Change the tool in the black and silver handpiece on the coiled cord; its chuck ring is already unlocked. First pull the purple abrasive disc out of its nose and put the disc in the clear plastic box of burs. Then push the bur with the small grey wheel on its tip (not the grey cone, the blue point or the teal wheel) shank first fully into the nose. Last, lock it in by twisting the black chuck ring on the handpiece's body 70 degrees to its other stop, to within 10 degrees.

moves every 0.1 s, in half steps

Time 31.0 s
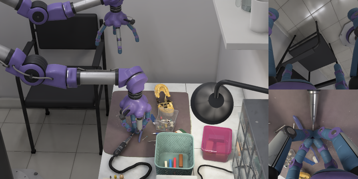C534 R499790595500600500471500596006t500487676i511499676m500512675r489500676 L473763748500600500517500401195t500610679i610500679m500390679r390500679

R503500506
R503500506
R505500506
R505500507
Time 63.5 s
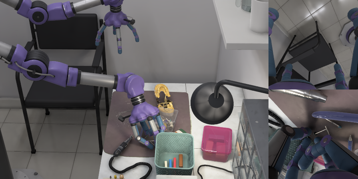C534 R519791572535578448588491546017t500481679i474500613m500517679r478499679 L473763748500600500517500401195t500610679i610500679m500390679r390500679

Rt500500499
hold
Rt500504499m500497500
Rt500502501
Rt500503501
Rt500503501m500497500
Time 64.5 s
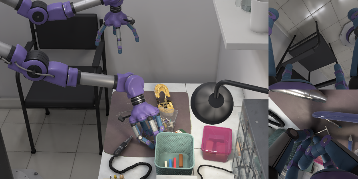C534 R519790572535578448588492546005t500487680i474500613m500512679r478499679 L473763748500600500517500401195t500610679i610500679m500390679r390500679

Rt500504500m500498500
Rt500506498
Rt500508496m500499499
Rt500502499m501498499
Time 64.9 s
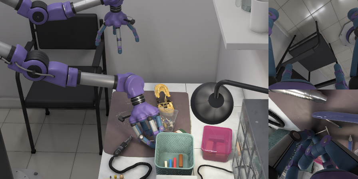C534 R519791572535578448588492547000t500492679i474500613m500511680r478499679 L473763748500600500517500401195t500610679i610500679m500390679r390500679

Rt500495502m501497498
Rt500495502m502495498
R500500500500496500500t500495502m502495498
R500500500498492502500t500495502m502496498
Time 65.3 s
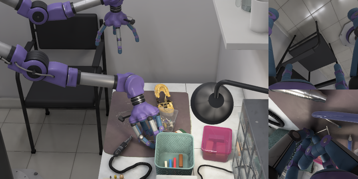C534 R519790572535578449588491547000t500489680i474500613m501508678r478499679 L473763748500600500517500401195t500610679i610500679m500390679r390500679

R498502498496488502500t500495502m501499499
R500502498494482503500m500502500
R498502496492476503500t500495502m499503502
R498502496492474503500m499503502
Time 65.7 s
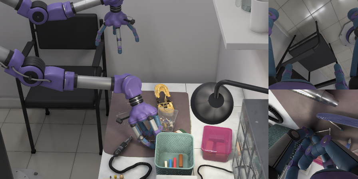C534 R519790572540577451581495558003t500486681i474500613m501508678r478499679 L473763748500600500517500401195t500610679i610500679m500390679r390500679

R498504498494472503500t500496501m499502501
R500504498494470503500t500497501
R500504496494470501500t500499500
R500502496496470498500t500504498
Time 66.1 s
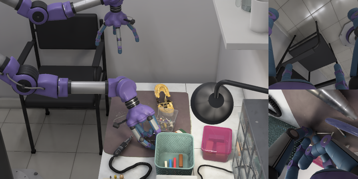C534 R519791572548576456567500574006t500484682i474500613m500510679r478499679 L473763748500600500517500401195t500610679i610500679m500390679r390500679

R500502496498472500500t500508496
R500502498500474500500t500510495
R500500500500480500500t500509495
R500500498500488498500t500502499
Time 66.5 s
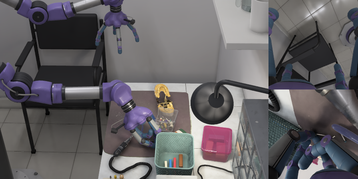C534 R519791572556576465552501585000t500493677i474500613m500510679r478499679 L473763748500600500517500401195t500610679i610500679m500390679r390500679

R500500498
R500500500500498500500t500501499
Rt500501499m500499500
hold
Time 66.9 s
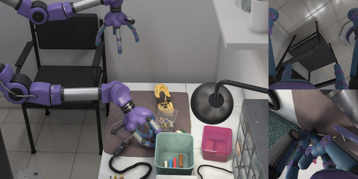C534 R519791572557575467550501587000t500493677i474500613m500511679r478499679 L473763748500600500517500401195t500610679i610500679m500390679r390500679

Rt500495502
hold
Rt500495502
Rt500495501
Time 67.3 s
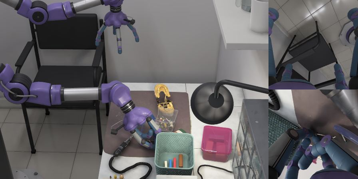C534 R519791572557575467550501586003t500487679i474500613m500510679r478499679 L473763748500600500517500401195t500610679i610500679m500390679r390500679

Rt500495501
Rt500495501
Rt500496501
Rt500498500
hold
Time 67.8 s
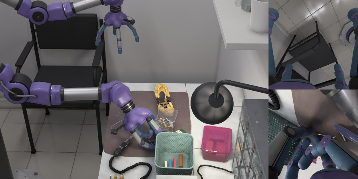C534 R519791572557575467550501586009t500482680i474500613m500510679r478499679 L473763748500600500517500401195t500610679i610500679m500390679r390500679

Rt500501499
Rt500502498
Rt500503498
Rt500501500
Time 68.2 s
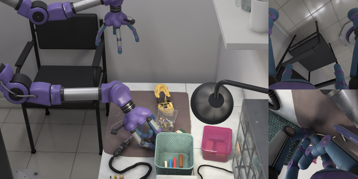C534 R519791572557575467550501586006t500484678i474500613m500510679r478499679 L473763748500600500517500401195t500610679i610500679m500390679r390500679

Rt500499501
R500498500502500502500
R500496502502498504500
R499496506503496506500t500501499
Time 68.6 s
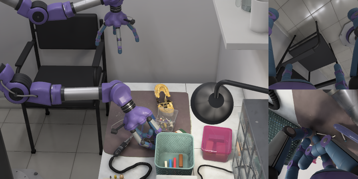C534 R519791572556577468549500587007t500483679i474500613m500510679r478499679 L473763748500600500517500401195t500610679i610500679m500390679r390500679

R495498511503494508500t500502499
R491498511503494510500t500501499
R489500509501494510500
R491502507501494506500t500499500
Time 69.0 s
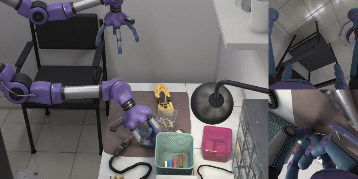C534 R517790575552580472545502589006t500484678i474500613m500510679r478499679 L473763748500600500517500401195t500610679i610500679m500390679r390500679

R494504505502494504500
R498504502502496504500t500501500
R500502500t500502499
hold
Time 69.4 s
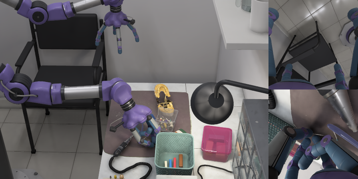C534 R517791575551582474543502590005t500485677i474500613m499509679r478499679 L473763748500600500517500401195t500610679i610500679m500390679r390500679

Rm501501500
hold
Rm502502500
Rt500502499
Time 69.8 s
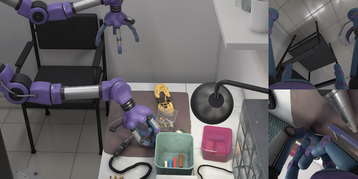C534 R517791575551582474543502590005t500486677i474500613m500510678r478499679 L473763748500600500517500401195t500610679i610500679m500390679r390500679

Rt500501499m503502501
R498502498500498500500t500501499m503501501
R494502497m503499500
R491502495500496500500t500501499m503497500
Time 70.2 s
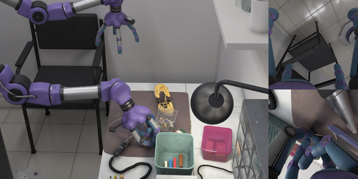C534 R516791575552582474542502591004t500487676i474500613m500510679r478499679 L473763748500600500517500401195t500610679i610500679m500390679r390500679

R491502493t500501499
R489502491500496502500t500501499m502498500
R489502493500496502500t500501499m501499499
R491502493500496500500m501503501
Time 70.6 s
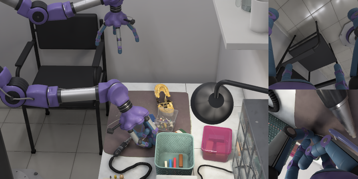C534 R514791573552582476539502592000t500488674i474500613m501508678r478499679 L473763748500600500517500401195t500610679i610500679m500390679r390500679

Rm500503501
R498502496500498500500
R498502498m500503501
hold
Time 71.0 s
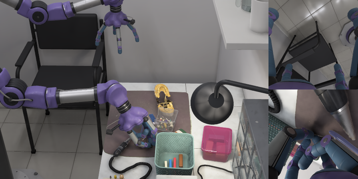C534 R513791573553582477538502592002t500489674i474500613m499510679r478499679 L473763748500600500517500401195t500610679i610500679m500390679r390500679

Rm501502500
Rm502502500
Rm503501500
R500500498500496502500m504500501
R498500496500492502500m504497500
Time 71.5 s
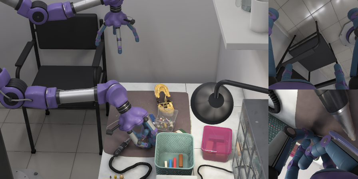C534 R513791573552582477537502593003t500489674i474500613m499511679r478499679 L473763748500600500517500401195t500610679i610500679m500390679r390500679

R493500493500486504500
R489502491501480506500
R489502489503476508500
R486502487503476508500
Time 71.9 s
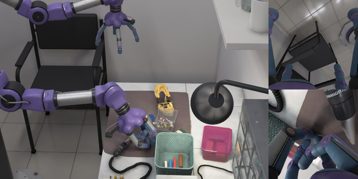C534 R512791572552584485524502597000t500489674i474500613m501508679r478499679 L473763748500600500517500401195t500610679i610500679m500390679r390500679

R486500485501474508500m501503501
R488500487501474508500t500500499m500503501
R491502489501472508500
R491502489501472508500m500503500
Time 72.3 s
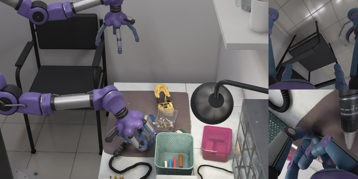C534 R509791569549587495505503600002t500489673i474500613m499510679r478499679 L473763748500600500517500401195t500610679i610500679m500390679r390500679

R488500487501474508500t500499500
R488500487499474508500t500498500m503502500
R491500491499472508500m504500501
R491500491499472508500m505497500
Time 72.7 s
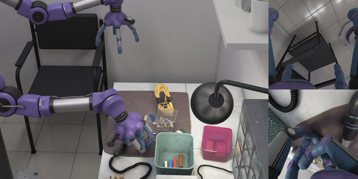C534 R506791567544590504485503599005t500487673i474500613m499511679r478499679 L473763748500600500517500401195t500610679i610500679m500390679r390500679

R491502489501474506500t500500499
R491502491500478504500t500501499m504498499
R493502493498484504500
R496502496498490504500t500501499m503499500
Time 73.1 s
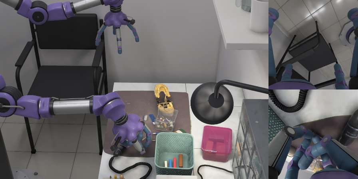C534 R505791566540591511469502595002t500487673i474500613m501509678r478499679 L473763748500600500517500401195t500610679i610500679m500390679r390500679

R498502498500494502500
Rt500500499
hold
hold
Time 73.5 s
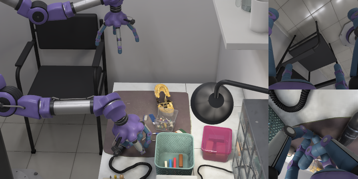C534 R504791566539591512466502594002t500486672i474500613m501508678r478499679 L473763748500600500517500401195t500610679i610500679m500390679r390500679

Rt500506495
R498500498t500507495
R496496498t500509494
R496490498t500504497
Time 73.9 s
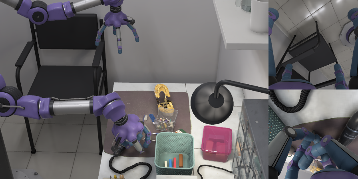C534 R504790565539591512466502594000t500493667i474500613m503508678r478499679 L473763748500600500517500401195t500610679i610500679m500390679r390500679

R498478500500504500500t500500501
R498468500500508502500t500498503m501499499
R498454502503520506500
R498446502507532511500t500498502
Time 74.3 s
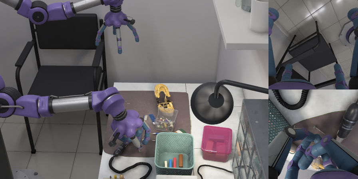C534 R503784566538592510473501596000t500493669i474500613m504508678r478499679 L473763748500600500517500401195t500610679i610500679m500390679r390500679

R501442506510544513500t500498502
R501444506512552515500t500498502
R503450508512556517500t500498502
R505458507512556519500t500498502
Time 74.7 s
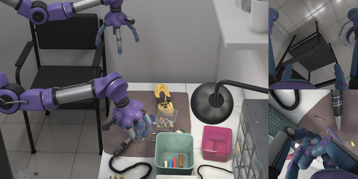C534 R503772566531595505510492599000t500491671i474500613m504508678r478499679 L473763748500600500517500401195t500610679i610500679m500390679r390500679

R505466507512554517500t500498502
R505472506510548515500t500500501
R502480504507536511500t500502498
R502486504505524507500
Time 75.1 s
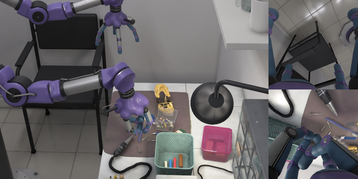C534 R503766568523597503544487589000t500490673i474500613m504508678r478499679 L473763748500600500517500401195t500610679i610500679m500390679r390500679

R500494502502512504500t500501498
Rt500502498
R500500500
Rt500501498
Rt500501498i500500501r499501500
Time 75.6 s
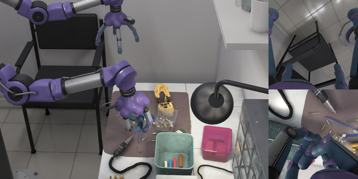C534 R503765568521598503549487586000t500492669i474500613m504508678r478499679 L473763748500600500517500401195t500610679i610500679m500390679r390500679

Rt500489505i509500523m500514506r483501506
Rt500457516i561500567m498548511r440500508
Rt500428516i634500561m497573508r402500493
Rt500418503i649500523m496581497r403500477
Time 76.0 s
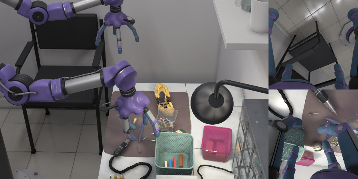C534 R503765568521598503549487586108t500435687i560500687m502562689r403500685 L473763748500600500517500401195t500610679i610500679m500390679r390500679

Rt500444495i607500487m497561490r433500471
Rt500469493i548500480r471500481
Ri516500490r488500490
Rt500496498i514500489m500505498r494500495
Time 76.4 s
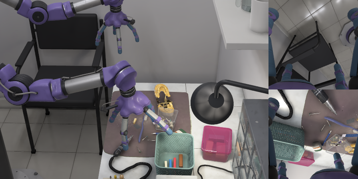C534 R503765568521598503549487586195t500390679i636500666m500608679r357500660 L473763748500600500517500401195t500610679i610500679m500390679r390500679

Rt500505499i511500491m500499499
Rt500518505m500481505
Rt500530507
Rt500530506m500481504
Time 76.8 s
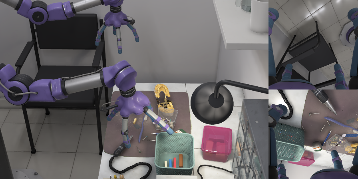C534 R503765568521598503549487586159t500414685i645500658m500593683r354500658 L473763748500600500517500401195t500610679i610500679m500390679r390500679

Rt500530503m500481503
Rt500530500m500481502
Rt500528498m500481501
Rt500520497m500481500
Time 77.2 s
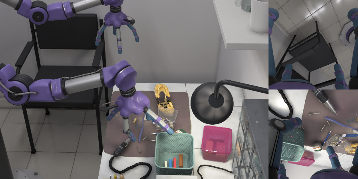C534 R503765568521598503549487586099t500452685i646500658m500570685r354500658 L473763748500600500517500401195t500610679i610500679m500390679r390500679

Rt500515495m500481499
Rt500511494m500481498
Rm500481497
Rm500482496
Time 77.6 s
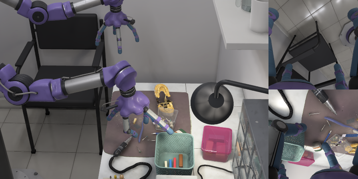C534 R503765568521598503549487586062t500465679i646500658m500547683r354500658 L473763748500600500517500401195t500610679i610500679m500390679r390500679

Rm500486496
R500500500500502502500t500495495m500496489
R500500500500508502500t500499489m500494482
R500500500500516504500t500502486
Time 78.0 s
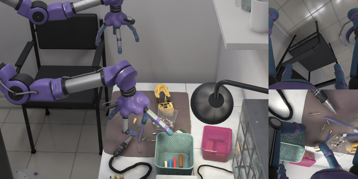C534 R503765568520598502553487584051t500464671i646500658m500534668r354500658 L473763748500600500517500401195t500610679i610500679m500390679r390500679

R500502498501530506500t500506490m500493492
R500502498501544508500t500508495m500491498
R498502500499552508500m500487499
R498502500499554508500t500504499m500488499
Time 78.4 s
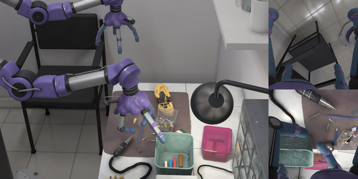C534 R503766567515599497578491562032t500472663i646500658m500523663r354500658 L473763748500600500517500401195t500610679i610500679m500390679r390500679

R496500500499552508500t500503499m500494499
R496500500497548506500t500503500m500496500
R498498500496536504500t500504500
R498500502498524504500t500505500
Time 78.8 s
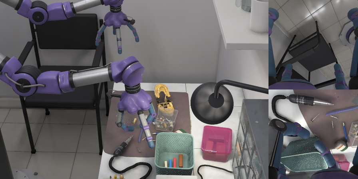C534 R502766567508599492594495535022t500476663i646500658m500518663r354500658 L473763748500600500517500401195t500610679i610500679m500390679r390500679

Rt500505500
R500500500t500505500
R500500498500500500500t500501499m500498498r501500501
Rt500502500m501500500r500500499
